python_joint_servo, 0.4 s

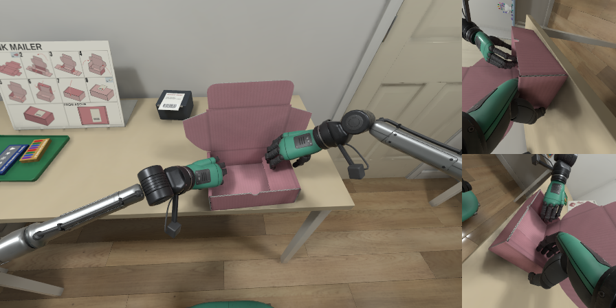R joints 55 60 -59 104 94 -54 -65, 494 -173 843, 29 1 -96, 0 100 1, 51, tips 15 14 124, 21 80 126, 4 81 125, -12 80 122, -27 82 110. L joints 41 47 -64 116 25 -40 -24, 487 49 802, 65 8 -75, -13 99 -1, 5, tips 15 -40 124, 21 -58 125, 4 -62 124, -13 -65 121, -28 -61 109. Torso joints 240. Base. Head -2 41. Camera 139 -3 1290, 67 -2 -74, -3 -100 0
right.servo_j([0.962, 1.054, -1.036, 1.816, 1.634, -0.938, -1.137])
right.gripper.move(0.051)
right.move_thumb(0.015, 0.014, 0.124)
right.move_index(0.021, 0.080, 0.126)
right.move_middle(0.004, 0.081, 0.125)
right.move_ring(-0.012, 0.080, 0.122)
right.move_little(-0.027, 0.082, 0.110)
left.servo_j([0.723, 0.814, -1.121, 2.030, 0.444, -0.699, -0.420])
left.gripper.move(0.005)
left.move_thumb(0.015, -0.040, 0.124)
left.move_index(0.021, -0.058, 0.125)
left.move_middle(0.004, -0.062, 0.124)
left.move_ring(-0.013, -0.065, 0.121)
left.move_little(-0.028, -0.061, 0.109)
torso.move(0.240)
base.move(0.000, 0.000, 0.000)
head.move(-0.032, 0.709)

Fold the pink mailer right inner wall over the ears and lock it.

right.servo_j([0.958, 1.047, -1.034, 1.797, 1.653, -0.947, -1.177])
right.gripper.move(0.050)
right.move_index(0.021, 0.079, 0.126)
right.move_middle(0.004, 0.079, 0.125)
right.move_little(-0.027, 0.081, 0.110)
left.servo_j([0.709, 0.811, -1.123, 2.022, 0.415, -0.689, -0.417])
left.gripper.move(0.000)
left.move_thumb(0.019, -0.057, 0.117)
left.move_index(0.020, -0.045, 0.119)
left.move_middle(0.004, -0.063, 0.124)
left.move_little(-0.028, -0.060, 0.108)
head.move(-0.034, 0.709)
